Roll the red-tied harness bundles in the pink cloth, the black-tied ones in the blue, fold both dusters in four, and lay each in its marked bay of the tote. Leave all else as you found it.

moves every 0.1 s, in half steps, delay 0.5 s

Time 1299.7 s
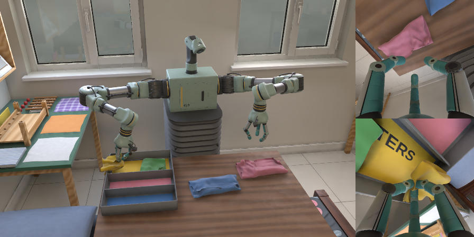C528 R424724567473596497406473480002t500490646i506505646m491504645e382653609 L593696570500600500401500488046t500531647i527485647m473484647e647643614

R534514504
R535516506498504501500
R535516506498504501500
R533516507499504498500
R532512506499506498500
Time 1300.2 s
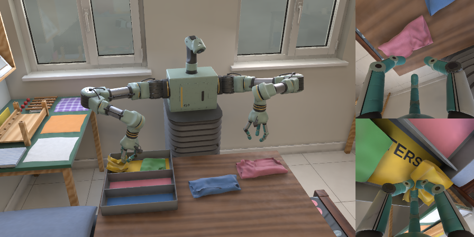C528 R430728568471596496406471485002t500490646i506505646m491504645e386653602 L593696570500600500401500488046t500531647i527485647m473484647e647643614

R530510507
R529506505
R528504506498502501500
R525502505
R522500505
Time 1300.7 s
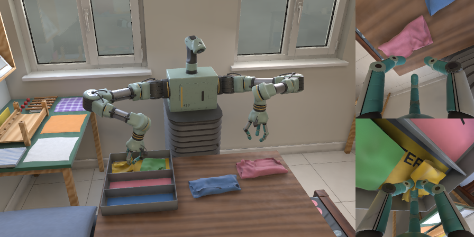C528 R436731569471596496405471487002t500490646i506505646m491504645e390654595 L593696570500600500401500488046t500531647i527485647m473484647e647643615

R517500504
R511498502
R507498503
hold
hold
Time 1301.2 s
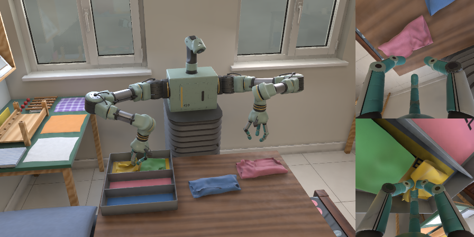C528 R442732569470595496405470489002t500490646i506505646m491504645e394655591 L594696570500600500401500488046t500531647i527485647m473484647e647643615

hold
hold
hold
R498498501
R498500501
hold
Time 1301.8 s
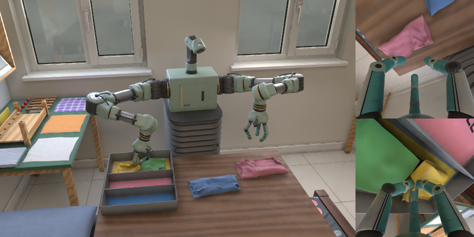C528 R443732569471595496405470489002t500490646i506505646m491504645e395655589 L594696570500600500401500488046t500531647i527485647m473484647e647643615

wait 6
R496498500501500497500
R491500501
R486504500502500492500
R482508502501500490500
R481510500501500487500
R481510500500500486500
R483510499502500485500
R487510501501500483500
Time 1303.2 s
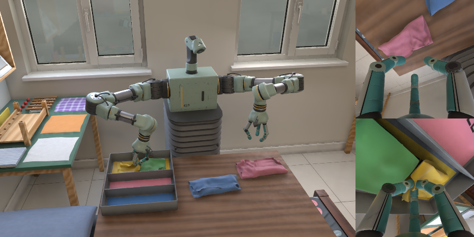C528 R442733569472596496405471489002t500490646i506505646m491504645e394656591 L594696570500600500401500488046t500531647i527485647m473484647e647643615

R489510502501500483500
R491510501501500483500
R493508500502500485500
R496508500501500487500
hold
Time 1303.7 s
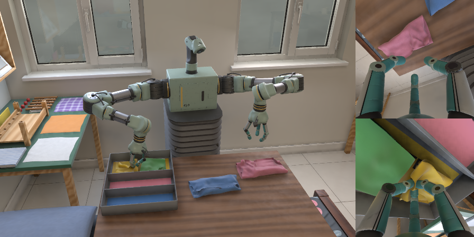C528 R438735569481598498402481489002t500490646i506505646m491504645e388658599 L593696570500600500401500488046t500531647i527485647m473484647e647643615

R499502503501500494500
hold
hold
hold
hold
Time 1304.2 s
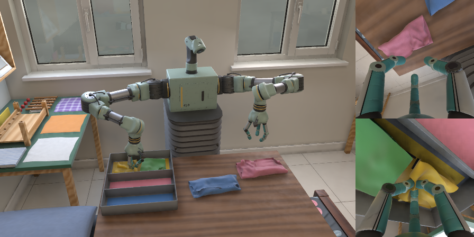C528 R437737569491600498401490489002t500491646i506505646m491504645e384660604 L593696570500600500401500488046t500531647i527485647m473484647e647643615

R501500502t500520487i476484479m524487482
Rt500504495i492494492m509496493
Rt500486500i513505500m490507501
Rt500479501i520510501m483511502
Rt500478502i522512501m480513503
Rt500489501i514508501m487508502
Ri506503500m495503500
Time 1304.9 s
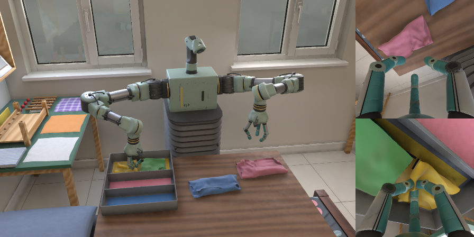C528 R438737569492600499401492489002t500490646i506505646m491504645e384660605 L593696570500600500401500488046t500531647i527485647m473484647e647643614

Rt500501500m499500500
Ri500500501
hold
hold
R499492503
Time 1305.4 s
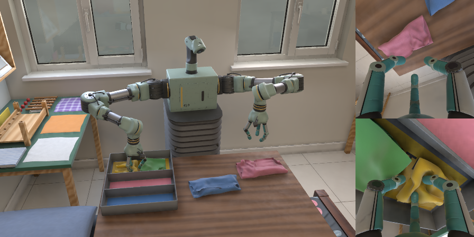C528 R438738569492600499401492489046t500469647i527515646m473515646e384660605 L593696570500600500401500488046t500531647i527485647m473484647e647643614

R499486503
R499474503
R498462501
R498452501
R497444502499500498500
R487436506500502493500
R473428510502502485500
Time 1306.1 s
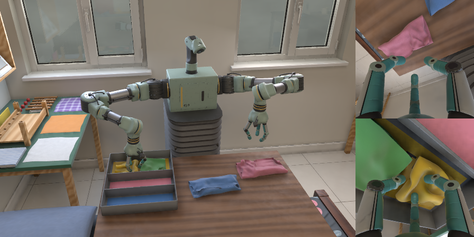C528 R437736569492600499401492489045t500469647i527515647m473515646e384660605 L593696570500600500401500488046t500531647i527485647m473484647e647643615

R451418517503504479500
R433412522503504475500
R431418523502504477500
R439432520503502482500
R460456516
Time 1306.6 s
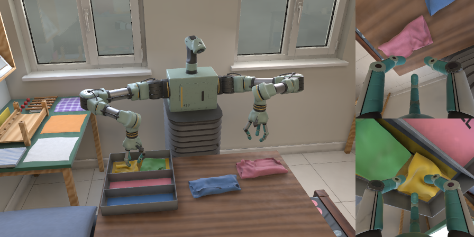C528 R435724570497600499401497489045t500469647i527515647m473515646e381657610 L594696570500600500401500488046t500531647i527485647m473484647e647643615

R479476508
hold
hold
R501498502500500500500
hold
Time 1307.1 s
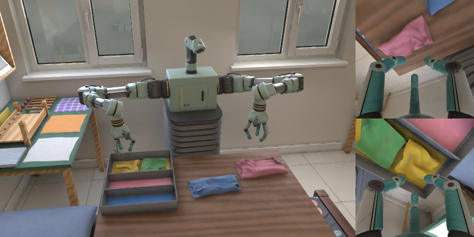C528 R425712573509600501401509491045t500469647i527515647m473515646e375660627 L593696570500600500401500488046t500531647i527485647m473484647e647643615

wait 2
R498512497
R497530492501500497500
R495556484
R494572480501500494500
R494580483500500493500
R494576487500502493500
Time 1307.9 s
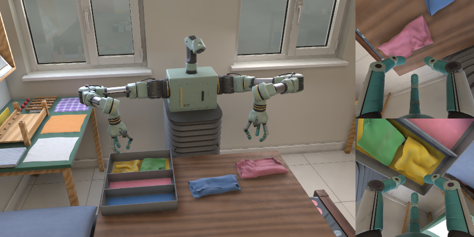C528 R424711573510599501401510491045t500469647i527515647m473515646e375660628 L593696570500600500401500488046t500531647i527485647m473484647e647643614

R496568493
R498560497
R500550500499500498500
R501542502
R501532502
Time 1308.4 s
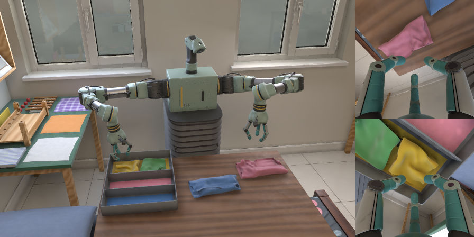C528 R423723570513599502401513491045t500469647i527515647m473515646e375662627 L593696570500600500401500488046t500531647i527485647m473484647e647643614

R501524502
R501514502
R501508502
hold
hold
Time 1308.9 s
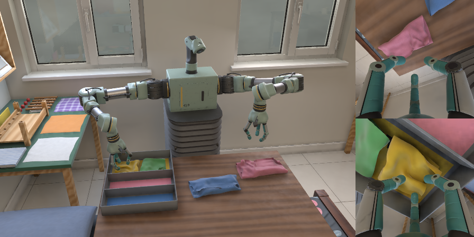C528 R422735569515599502401515492045t500469647i527515647m473515646e376663626 L593696570500600500401500488046t500531647i527485647m473484647e647643614

hold
hold
Rt500492500i508505499m492505500
Rt500483500i518510499m483511500
Rt500482500i523513499m478513499
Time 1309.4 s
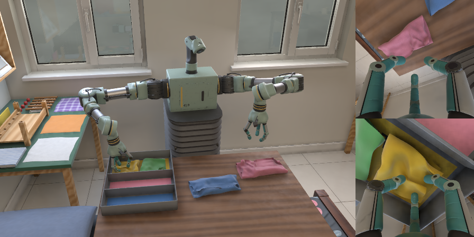C528 R422737569515599502401515492045t500469647i526515647m473515646e376663625 L593696570500600500401500488046t500531647i527485647m473484647e647643614

Ri522513499m479512499
Ri518510499m484509499
Rt500498500i512507499m497501500
Rt500501500i503502501
R501500502t500507499i488494501m511494500
R503500501t500514498i477488500m519490499
Rt500518497i470483497m525486497
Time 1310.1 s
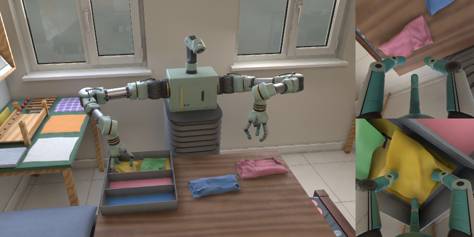C528 R422737569515599501401515492093t500451647i548528645m450529646e376663625 L593696570500600500401500488046t500531647i527485647m473484647e647643614

R505500504t500493501i500500501m499501501
R507500503i510506502
R508498502i518510503
R507498500i515509501m494503500
R507500500i513508501
